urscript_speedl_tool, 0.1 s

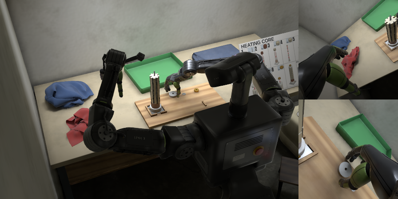R 80 1141 1517, 0 100 0, -66 0 75, 58, tips 15 10 124, 24 83 125, 7 83 126, -10 40 66, -21 39 59. L -171 853 1185, 0 100 0, 37 0 -93, 96, tips 15 12 123, 21 -106 124, 4 -106 125, -13 -107 122, -28 -104 102. Base. Camera 1180, -3 62 79, 100 4 0

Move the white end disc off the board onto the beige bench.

speedl(in_tool([0.002, 0.002, 0.021, 0.00, 0.00, 0.00]), a=5) # right
rq_move(101) # right
set_thumb([0.000, 0.000, 0.000]) # right
set_index([0.000, 0.000, 0.000]) # right
set_middle([0.000, 0.000, 0.000]) # right
set_ring([0.000, 0.000, 0.000]) # right
set_little([0.000, 0.000, 0.000]) # right
speedl(in_tool([0.000, 0.000, 0.000, 0.00, 0.00, 0.00]), a=5) # left
rq_move(0) # left
set_thumb([0.000, 0.000, 0.000]) # left
set_index([0.000, 0.000, 0.000]) # left
set_middle([0.000, 0.000, 0.000]) # left
set_ring([0.000, 0.000, 0.000]) # left
set_little([0.000, 0.000, 0.000]) # left
set_base([0.000, 0.000, 0.00])
